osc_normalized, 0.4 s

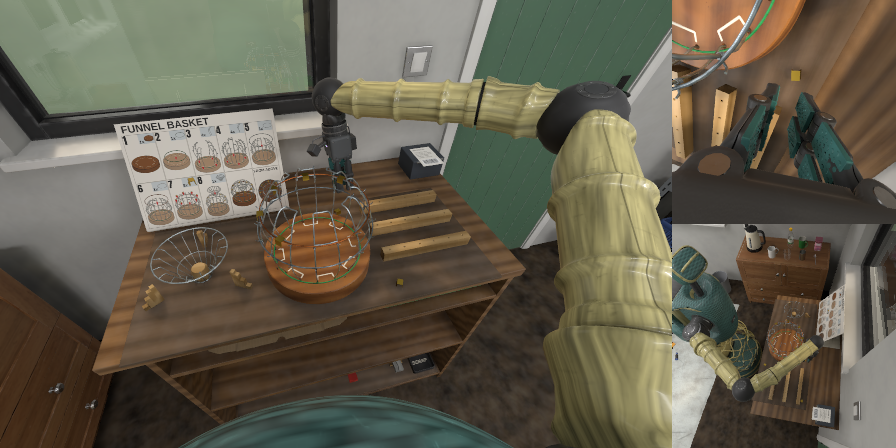R 788 -138 971, -13 -12 -98, 98 15 -15, 22. Base. Head -9 44. Camera 131 -14 1458, 71 -11 -70, -16 -99 0

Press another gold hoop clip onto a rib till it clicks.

[0.059, -0.009, -0.247, -0.036, 0.042, 0.300, 0.60, 0.000, 0.000, 0.000, 0.000, 0.000]
